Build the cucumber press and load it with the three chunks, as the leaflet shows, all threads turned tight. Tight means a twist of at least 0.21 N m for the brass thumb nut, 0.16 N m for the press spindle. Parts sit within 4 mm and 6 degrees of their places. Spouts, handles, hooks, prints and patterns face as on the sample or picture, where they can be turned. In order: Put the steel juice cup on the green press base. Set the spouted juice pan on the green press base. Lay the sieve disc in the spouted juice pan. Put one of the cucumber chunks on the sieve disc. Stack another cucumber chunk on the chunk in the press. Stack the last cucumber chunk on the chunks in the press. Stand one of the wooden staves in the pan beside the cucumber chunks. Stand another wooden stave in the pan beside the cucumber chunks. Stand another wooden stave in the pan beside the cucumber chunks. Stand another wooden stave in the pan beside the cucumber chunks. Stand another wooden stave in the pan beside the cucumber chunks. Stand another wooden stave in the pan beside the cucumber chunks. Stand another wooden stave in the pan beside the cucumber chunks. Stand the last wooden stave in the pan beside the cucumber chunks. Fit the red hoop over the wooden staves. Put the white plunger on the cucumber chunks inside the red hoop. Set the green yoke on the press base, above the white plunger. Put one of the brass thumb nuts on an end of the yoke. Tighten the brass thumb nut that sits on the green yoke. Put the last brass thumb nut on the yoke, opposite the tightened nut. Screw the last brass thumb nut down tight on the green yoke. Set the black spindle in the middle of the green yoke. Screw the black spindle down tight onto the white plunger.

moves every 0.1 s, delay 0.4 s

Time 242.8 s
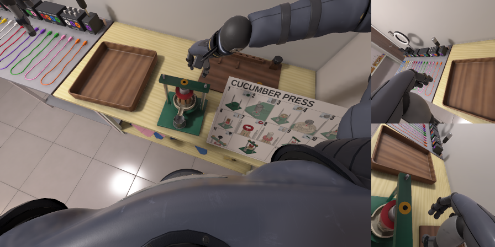C566 R513609350506600506429500570040t515519624i524574626m506574625r490540566l478539560e603533314 L409555341500600500545500411096t515512623i521394624m504394625r487393622l472396602e371538263 E488566

R524513504500481500500e517519488
R528515503499481501500
R531517502499481501500
R533518501499481500500
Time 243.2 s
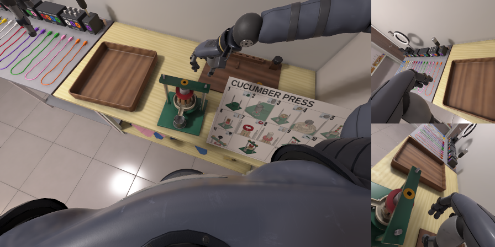C566 R518612352504600506414500551040t515519624i524574626m506574625r490540566l478539560e607534312 L409555341500600500545500411096t515512623i521394624m504394625r487393622l472396602e371539263 E488566

R534518501499481500500
R536519501499481500500
R537520501499481500500
R540522501498481500500
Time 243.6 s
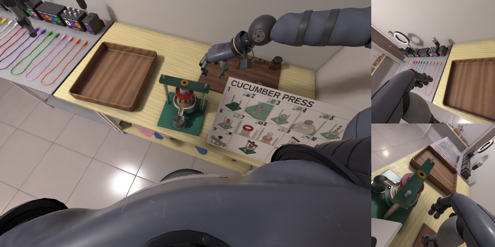C566 R531619354501600506403500522040t515519624i524574626m506574625r490540566l478539560e615543305 L409555341500600500545500411096t515512623i521394624m504394625r487393622l472396602e371539262 E488566

R542523502498481499500
R544526502499481499500e497510503
R543530502499482499500e494510506
R536534502499486499500e491514508
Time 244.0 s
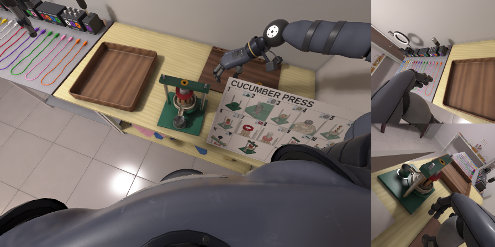C566 R544627354500600504400500499040t515519624i524574626m506574625r490540566l478539560e618549302 L409555341500600500545500411096t515512623i521394624m504394625r487393622l472396602e371539262 E488566

R527536501499489499500e489517509
R515530500e490514508
R506521500500497500500
R500509500500499500500
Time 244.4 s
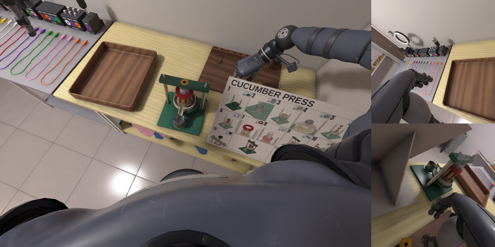C566 R563637355500600501404500472040t515519624i524574626m506574625r490540566l478539560e617553303 L409555341500600500545500411096t515512623i521394624m504394625r487393622l472396602e371538263 E488566

R500503500
hold
hold
R500505500
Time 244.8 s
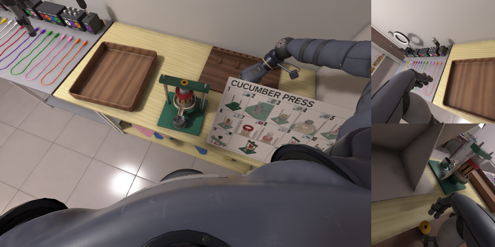C566 R570650355499600500407500462040t515519624i524574626m506574625r490540566l478539560e612560306 L409555341500600500545500411096t515512623i521394624m504394625r487393622l472396602e371539262 E488566

R500510501
R500512500
R500511500
R500507500
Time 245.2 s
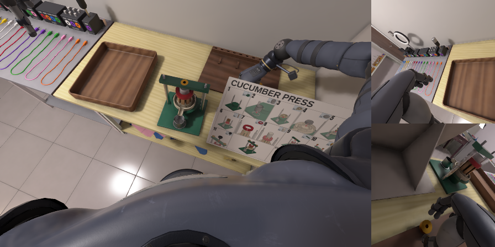C566 R570651355500600500407500462040t515519624i524574626m506574625r490540566l478539560e612561306 L409555341500600500545500411096t515512623i521394624m504394625r487393622l472396602e371539263 E488566

hold
hold
Rt500504500i500495500m500496500
Rt500505500i500494500m500495500
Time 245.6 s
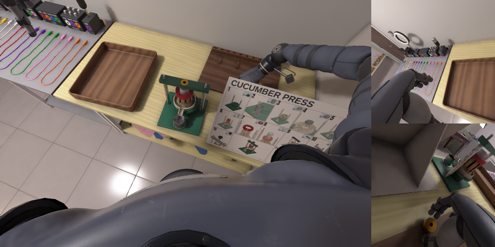C566 R570656355500600500407500462040t515519624i524574626m506574625r490540566l478539560e610563307 L409555341500600500545500411096t515512623i521394624m504394625r487393622l472396602e371538262 E488566

Rt500505500i500494500m500495500
Rt500505500i500494500m500495500
Rt500504500i500494500m500495500
Rt500504500i500494500m500495500
Rt500499500i500499500m500495500
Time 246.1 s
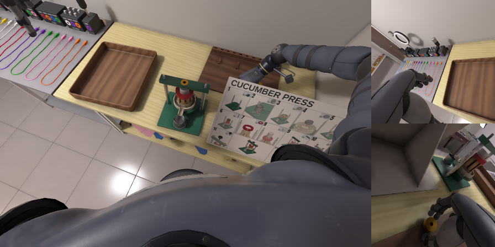C566 R570656355500600500407500462032t515523624i524569626m506570625r490540566l478539560e610563307 L409555341500600500545500411096t515512623i521394624m504394625r487393622l472396602e371539262 E488566

Rt500502500i499497500m500499500
Rt501509498i499495499m500498499r500500499l501500499
Rt501516496i499492498m500496498r500500497l501500497
hold
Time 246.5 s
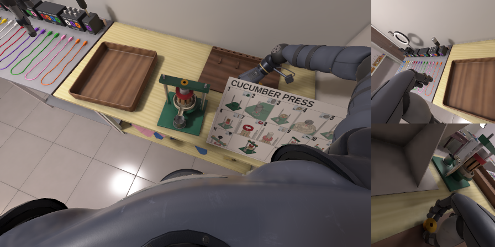C566 R570656355500600500407500462024t515526625i524565626m506565625r490540566l478539560e610563307 L409555341500600500545500411096t515512623i521394624m504394625r487393622l472396602e371539263 E488566

Rt501515496i499491497m500494497r500500497l501501497
Rr500500497l501501497
Rt502515496
Rt503515496m499494498r500500497l500500498
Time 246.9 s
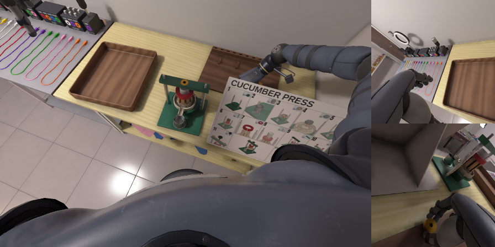C566 R570656355500600500407500462022t515527624i524564626m506564625r490540564l479539558e610563307 L409555341500600500545500411096t515512623i521394624m504394625r487393622l472396602e371539262 E488566

R500499500l500500498
R500493500r500501497l500500498
R499486500i498490497l500501498
R496474500
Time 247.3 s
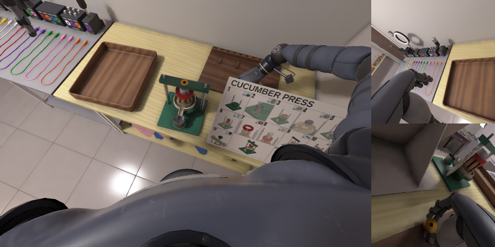C566 R570656355500600500407500462022t514527624i525563626m507564625r490540561l479540555e610563307 L409555341500600500545500411096t515512623i521394624m504394625r487393622l472396602e371539262 E488566

R491464500500499500500e508480497
R480459500500497500500t502516496m500494498r500501499l500501499
R469460500500494500500t502517496i498489497
R460466501500493500500t503519495m500493498r500501499
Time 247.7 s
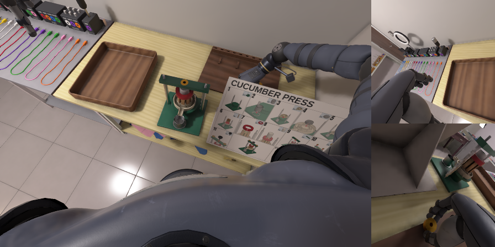C566 R570652355500600500407500462021t515527624i525563626m506563625r490541558l479540552e612560306 L409555341500600500545500411096t515512623i521394624m504394625r487393622l472396602e371538262 E488566

R454473501500492500500r500501499
R451478501500491500500i497488496r499502499e478492521
R450479501500491500500e474492523
R450480501500492500500e471492523
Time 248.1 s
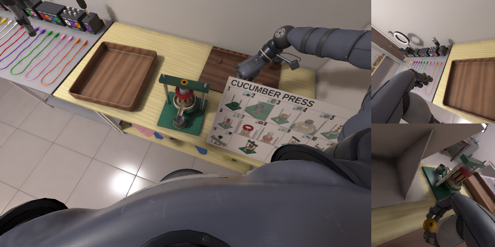C566 R560635356500600501410500457021t515527624i525563626m506563625r490541557l478541551e612553308 L409555341500600500545500411096t515512623i521394624m504394625r487393622l472396602e371538263 E488566

R450480500500491500500e470493521
R450479501500491500500e466492521
R450480500500491500500e464493520
R450479499500492501500
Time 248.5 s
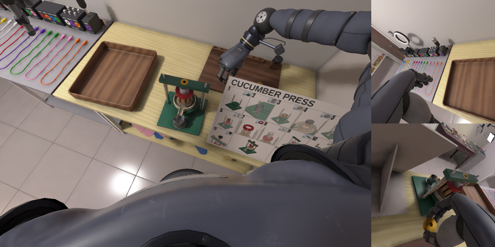C566 R540625356500600500416501446021t515527625i524564626m506563625r490543556l478542551e602549316 L409554341500600500545500411096t515512623i521394624m504394625r487393622l472396602e371538263 E488566

R451480496500492501500
R451479494500491500500e463493514
R452479490500491500500e461491512
R453479485500491500500e463489509
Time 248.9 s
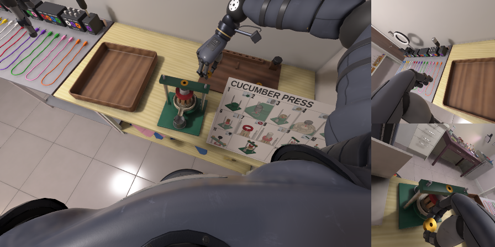C566 R518618356500600500424501435021t515527625i524564626m506563625r490543556l478542551e587548325 L409556341500600500545500411096t515512623i521394624m504394625r487393622l472396602e371539262 E488566

R455481482500491500500e464491507
R460485482500492500500e467493505
R467491484500494501500
R479499490500496501500t501518495m500493497
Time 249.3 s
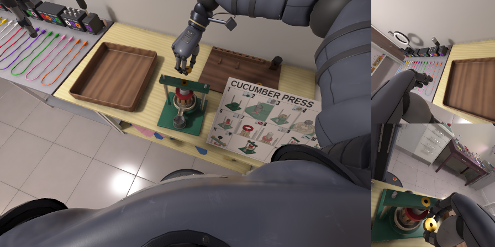C566 R497608353500600500433500426021t515527625i524564626m506563625r490543556l478542551e571543330 L409555341500600500545500411096t515512623i521394624m504394625r487393622l472396602e371539262 E488566

R489505495
R496504498
hold
hold
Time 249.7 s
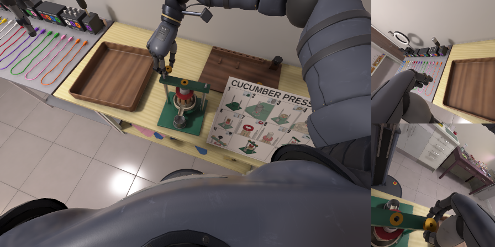C566 R483603347500600500441500420021t515527625i524564626m506563625r490543556l478542551e562542331 L409555341500600500545500411096t515512623i521394624m504394625r487393622l472396602e371538263 E488566

hold
hold
Re502512501
Re502521500 Le500501500
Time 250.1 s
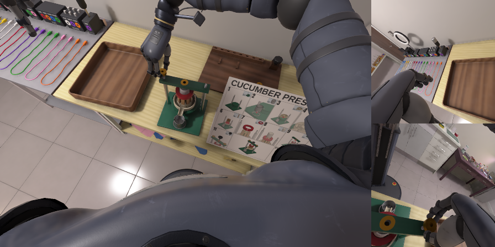C566 R480605345500600500442500419021t514527624i524563626m506563625r490543556l478542551e559543331 L409555341500600500545500411096t515512623i521394624m504394625r487393622l472396602e371538262 E488566

Re503524499
Re501523499
Re500518499
hold
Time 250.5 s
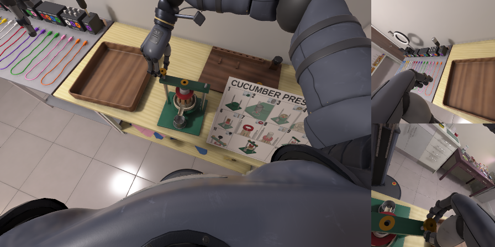C566 R480604345500600500442500419021t514527624i524563626m506563625r490543556l478542551e560547331 L409555341500600500545500411096t515512623i521394624m504394625r487393622l472396602e371539263 E488566

hold
hold
R501501499
R502502499
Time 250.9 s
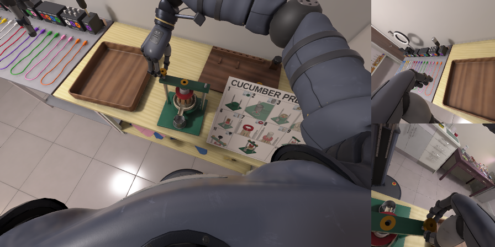C566 R480604345500600500442500419021t514527624i524563626m506563625r490543556l478542551e560554331 L409555341500600500545500411096t515512623i521394624m504394625r487393622l472396602e371539263 E488566

R501504500
R500504500
R500504499
R500503499
R500502500
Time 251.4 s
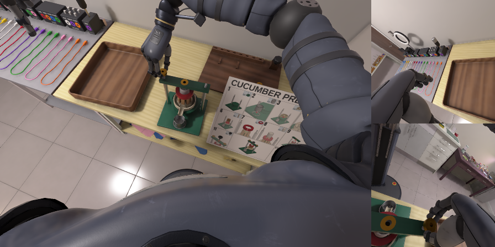C566 R480605345500600500442500419021t514527624i524563626m506563625r490543556l478542551e560554331 L409555341500600500545500411096t515512623i521394624m504394625r487393622l472396602e371539263 E488566

hold
hold
hold
R500502500
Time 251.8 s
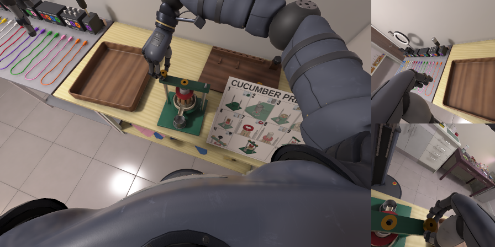C566 R480607345500600500442500419021t514527625i524563626m506563625r490543556l478542551e560555331 L409555341500600500545500411096t515512623i521394624m504394625r487393622l472396602e371539263 E488566

R501504500
R501505499
R500505500
R500503500
hold
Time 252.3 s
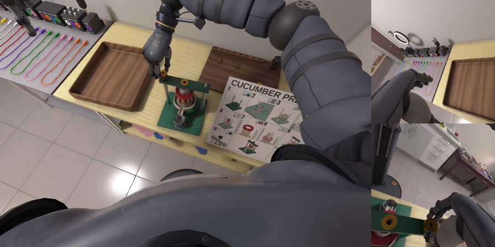C566 R480607345500600500442500419021t514527625i524563626m506563625r490543556l478542551e560556331 L409555341500600500545500411096t515512623i521394624m504394625r487393622l472396602e371539263 E488566

hold
R500502500500523499500t503521494i499488496m500493497
R500502500500545499500t503523493i498487496m500492497
R500501500500552500500i498487496e544494493
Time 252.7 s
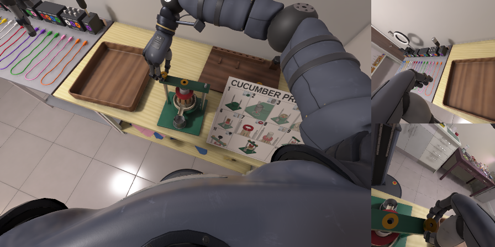C566 R480609345500600500442500419021t514527625i524563626m506563625r490543556l478542551e560557331 L409555341500600500545500411096t515512623i521394624m504394625r487393622l472396602e371539263 E488566

R500501500500550501500t504523493e536480494
R500502500500546501500
R500501500500540500500t505523493
R500501500500537500500
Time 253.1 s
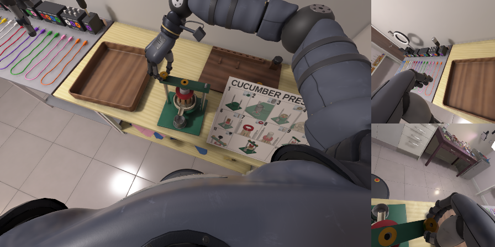C566 R480609346501600500410501456021t513527624i524563626m506563625r490543556l478542551e572556329 L409555341500600500545500411096t515512623i521394624m504394625r487393622l472396602e371539263 E488566

R500502499500536500500e505493498 Le500500500
R500502499500538500500
R500502500500539500500
R500502500501543500500t506523493
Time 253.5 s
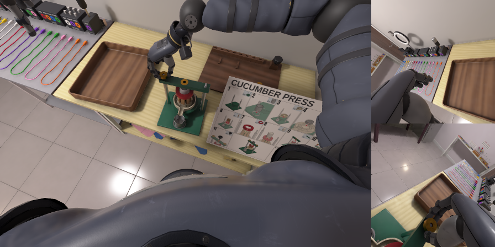C566 R480609346501600500401501515020t513527624i525563626m506563625r490543556l478542551e580546327 L409555341500600500545500411096t515512623i521394624m504394625r487393622l472396602e371539263 E488566

R500502500501549500500
R500502500500554500500
R500502500500556500500
R500501500500557499500e448511506
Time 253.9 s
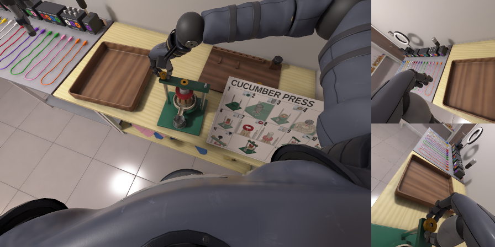C566 R480609346500600500425500566020t513527624i525563626m507563625r490543556l478542551e578547328 L409555341500600500545500411096t515512623i521394624m504394625r487393622l472396602e371539263 E488566

R500501500500557499500e446509503
R500502500500557499500e447497501
R500502499500558499500e446482498
R500501500500547499500t507523493e457476497
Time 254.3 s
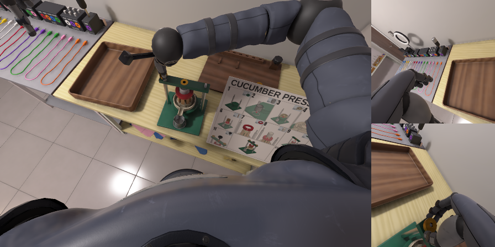C566 R480609346499600500495500600021t514527625i525563626m506563625r490543556l478542551e562552331 L409555341500600500545500411096t515512623i521394624m504394625r487393622l472396602e371539263 E488566

R500501500500525499500
R500501500500508499500
hold
hold
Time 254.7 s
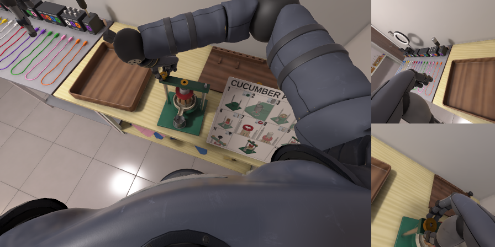C566 R480610346499600500562500579021t514527625i525563626m506563625r490543556l478542551e546551331 L409556341500600501545501411096t515512623i521394624m504394625r487393622l472396602e371539263 E488566

R499501500499499500500t503513497i498492498m500495499e499496500
R499502500499498500500t500501500i500499500m500499500e499491500 Le500497499
R499502501500498500500t500499500i500501500m500501500e500491500
R499501500500494500500t500498500i500502500m500503500e501491500 Le500502500
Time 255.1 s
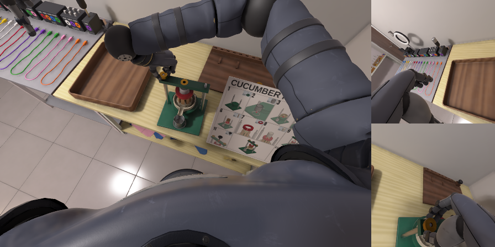C566 R480609346500600501572499570021t516527625i525563626m506563625r490543556l478542551e540546330 L409555341500600501545501411096t515512623i521394624m504394625r487393622l472396602e371539263 E488566

R499501500499476500500t500497500i500504500m500504500
R499501500499457499500t500495499i500508499m500506499r500499502l500499501
R500499501500447500500t500498499i499507499m500506499r500498504l500499504
R501499499500445500500i499503500m500504500r501497505l500499503
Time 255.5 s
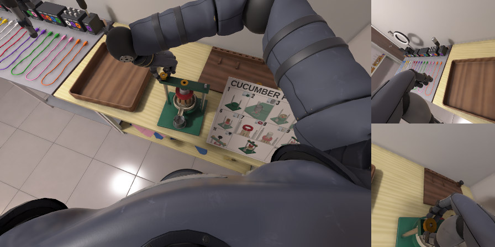C566 R480610346500600501570500572024t515525625i525565626m506564626r490543556l478542551e540545330 L409556341500600500545500411096t515512623i521394624m504394625r487393622l472396602e370539262 E488566

R501499499500445500500t500501500m500501500r500499506l501499505e548492498
R500499499500445500500i500499500r500500504l501500503
R500500500500446501500m500499500r500500504l500500503e545495493
R500500500499447501500l500500502
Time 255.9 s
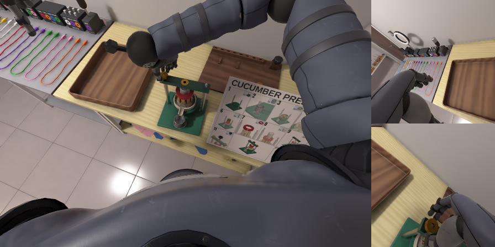C566 R480609346500600500515500599035t515522624i524572625m506571625r490541559l478540553e551539331 L409555341500600500545500411096t515512623i521394624m504394625r487393622l472396602e371538262 E488566

R500499500499455501500
R500499500500463501500r500500501e513490495
R500500500500468500500l501500501
R500499501500469500500
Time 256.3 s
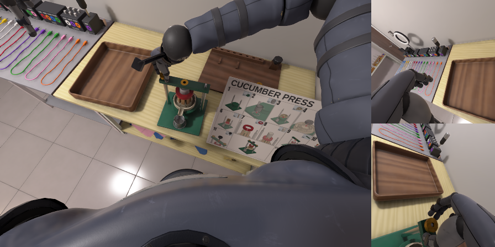C566 R480610345501600500432501574034t515522624i524571626m506571625r490540565l478540558e573536329 L409555341500600500545500411096t515512623i521394624m504394625r487393622l472396602e371538262 E488566

R500499501500470500500l500499501
R500500501500470501500e506529502
R500500500500470501500e505544502 Le500499500
R501500499500465500500e498551502
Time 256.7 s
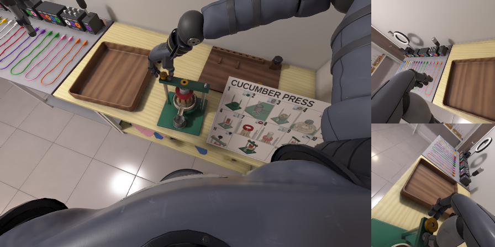C566 R480609345501600500405501532034t515522624i524571626m506571625r490540566l479540559e577532327 L409555341500600500545500411096t515512623i521394624m504394625r487393622l472396602e371538263 E488566

R501500499500459500500l501500500e485544503
R500501499500453500500
R500500500500449500500
R500500499500446500500t500506500i500493500m500494500
